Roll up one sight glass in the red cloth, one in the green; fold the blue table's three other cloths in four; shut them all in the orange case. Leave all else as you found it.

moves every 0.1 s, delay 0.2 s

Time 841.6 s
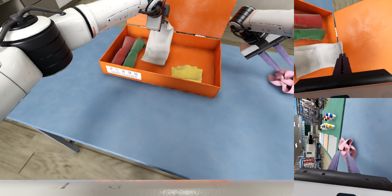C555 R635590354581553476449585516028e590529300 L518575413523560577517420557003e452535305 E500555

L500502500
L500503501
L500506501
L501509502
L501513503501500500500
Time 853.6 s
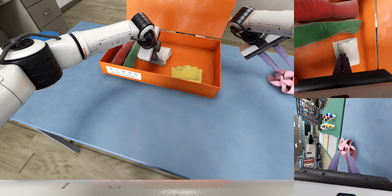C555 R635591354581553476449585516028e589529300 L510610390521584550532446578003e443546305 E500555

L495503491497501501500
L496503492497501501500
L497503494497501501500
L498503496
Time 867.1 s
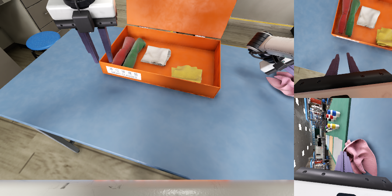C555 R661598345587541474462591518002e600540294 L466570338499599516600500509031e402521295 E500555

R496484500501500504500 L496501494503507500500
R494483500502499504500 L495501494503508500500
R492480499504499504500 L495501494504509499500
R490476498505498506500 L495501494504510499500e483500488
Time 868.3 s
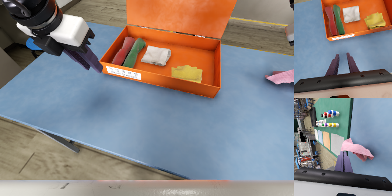C555 R647568344575566494438573528002e619516276 L460571329514593533592499462034e382525280 E500555

R481473494506498506500 L497501493506511497500
R479473492506498505500 L497501494506511496500
R478473491506498504500 L497502494505510496500
R477472490507498504500e504485485 L498502494506509495500
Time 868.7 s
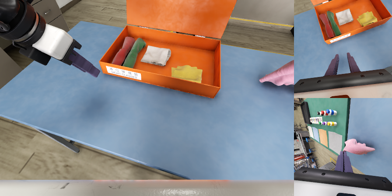C555 R640558342569572502431565531002e622513271 L459571326523590537586499448034e377528273 E500555

R476473489507498504500e502482485 L499501494506509495500
R475473488506498504500e501484487 L498501494506510495500
R476473489506498505500e500484488 L498501494505510495500
R476473490506498505500e499483488 L498501494506510495500
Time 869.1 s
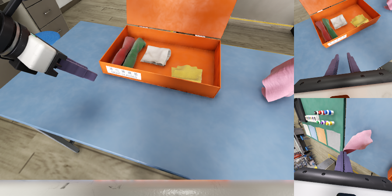C555 R630545337565575513426557535002e624506265 L458572324535584541577499436034e370531263 E500555

R475473489506499504500e497481488 L498501494506510495500
R474475489506499504500e496482490 L499502494505509495500
R472478490506499504500e495482490 L500502494505508494500
R470484491505499504500e493484494 L503502494505507493500
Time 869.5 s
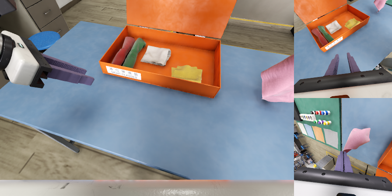C555 R619534332559577522422549538002e623499260 L457572321548578542567499425034e365532251 E500555

R467488491505500503500e492487499 L505502494505507493500
R464491491504500503500e491488503 L506502494505506493500
R466493492503500503500e490489504 L506502494504505493500
R478496495502500502500 L504501496502503496500
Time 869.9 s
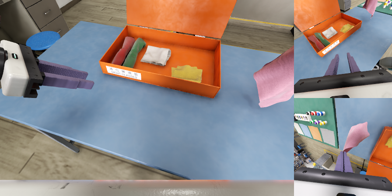C555 R603527328555578530419541542002e620491257 L459573318561568542557499418034e363533239 E500555

hold
hold
hold
hold
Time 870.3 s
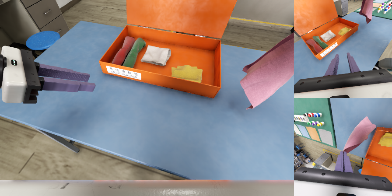C555 R598525326554578531418539542002e618489258 L460573317564565541555499416034e363533237 E500555

hold
R485497496503500502500e494489496 L503501498502503497500
R469494493505500503500e488481496 L505502495504506494500
R462492490505500503500e484482500 L505502493504506492500
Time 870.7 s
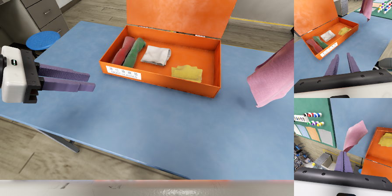C555 R597525326553579531418539542002e618489258 L460573317565564541554499416034e363533237 E500555

R462493491504500504500e484485503 L506502494504505492503
R463494491504500504500 L507502494504505492500
R463493491504500503500 L507502494505506493500
R463494492503500503500 L507501494505506493500
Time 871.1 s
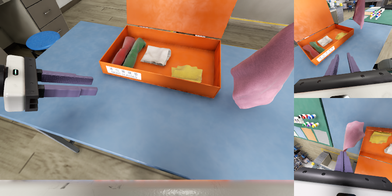C555 R581522322550578537417531545002e612482258 L463575315575554539547498412034e362532233 E500555

R465495494503501503500 L507501494504505493500
R467497496e478486505 L506501495503504494500
R469498497501500502500e477487505 L506502496503503494500
R471499499 L506501497503502495500
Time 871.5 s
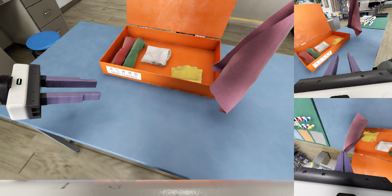C555 R565520319547578541416526547002e603476261 L466575312583543535540499408037e362532231 E500555

R472500501 L507501497502502495500
R473501502 L507501497501502495500
R473501502 L506502498502502496500
R473500501 L506501497502502496500
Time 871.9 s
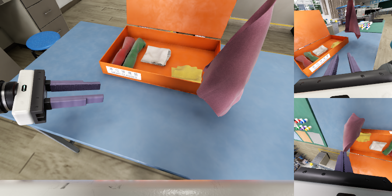C555 R551520319546578541416525548002e590470265 L469576310588534534536499407037e362533232 E500555

R473500501501500500500e475494504 L506501497502502495500
R473500502e475494504 L506501497502501495500
R473500502e475496505 L506501497502501495500
R473501501e475497506 L506501497502502496500
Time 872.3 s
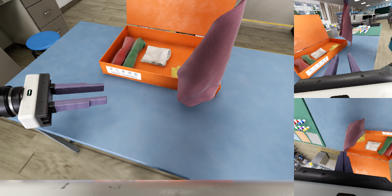C555 R541520320547578542416525548002e582468267 L471576310590528532534500406037e362534234 E500555

R473501501e476498505 L506501497502502496500
R476500501e478499503 L505501498501501496500
R480500501e480497498 L504501498501501496500
R486500501e484495494 L503500499501501497500
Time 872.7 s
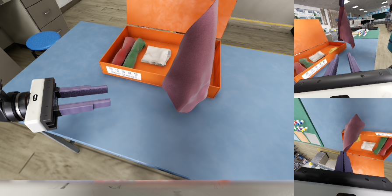C555 R529520320547578542416525548002e571467270 L474577308593521531532500405037e363536236 E500555

R491500501e490495494 L502500499
R496500500e495498496 L501500499
L501500499
hold
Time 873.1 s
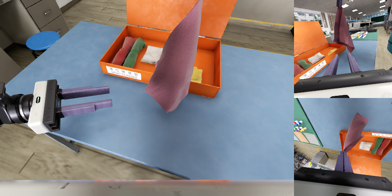C555 R523520320547578542416525548002e563466268 L475577308594517531531500405037e363537237 E500555

hold
hold
hold
hold
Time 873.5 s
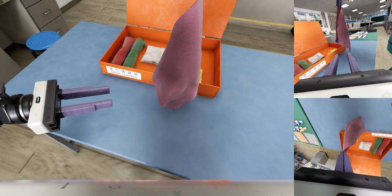C555 R523520320546578542416525548002e563465268 L475577308594518531531500405037e363537237 E500555

hold
hold
hold
hold
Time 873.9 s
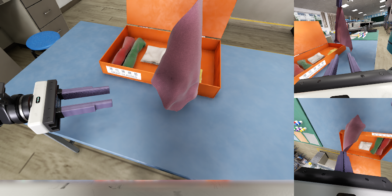C555 R523520320546578542416525548002e563465268 L475577308594518531531500405037e363537237 E500555

hold
hold
hold
hold
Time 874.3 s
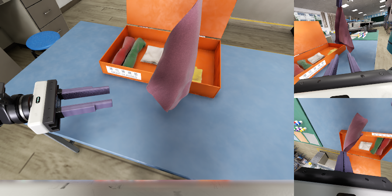C555 R523520320546578542416525548002e563465268 L475577308594518531531500405037e363537237 E500555

hold
hold
hold
hold
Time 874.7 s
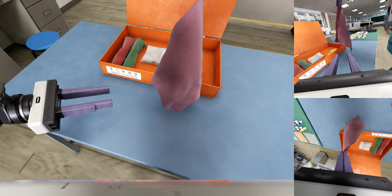C555 R523520320546578542416525548002e563465268 L475577308594518531531500405037e363537237 E500555

hold
hold
hold
hold
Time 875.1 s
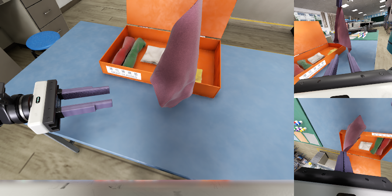C555 R523520320546578542416525548002e563465268 L475577308594518531531500405037e363537237 E500555

hold
hold
hold
hold
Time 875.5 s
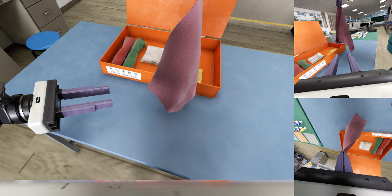C555 R523520320546578542416525548002e563465268 L475577308594518531531500405037e363537237 E500555

hold
hold
hold
hold
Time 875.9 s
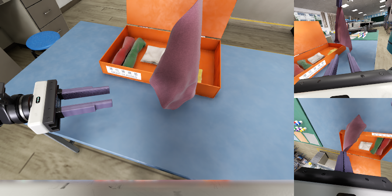C555 R523520320546578542416525548002e563465268 L475577308594518531531500405037e363537237 E500555

hold
hold
hold
hold
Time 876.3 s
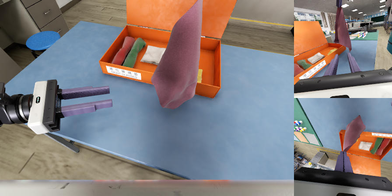C555 R523520320546578542416525548002e563465268 L475577308594518531531500405037e363537237 E500555

hold
hold
hold
hold
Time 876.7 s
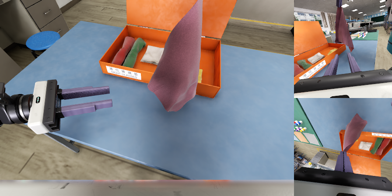C555 R523520320546578542416525548002e563465268 L475577308594518531531500405037e363537237 E500555

hold
hold
hold
hold
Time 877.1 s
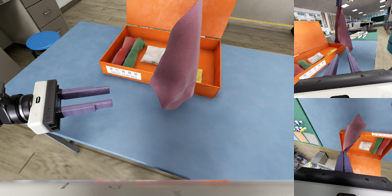C555 R523520320546578542416525548002e563465268 L475577308594518531531500405037e363537237 E500555

hold
hold
hold
hold
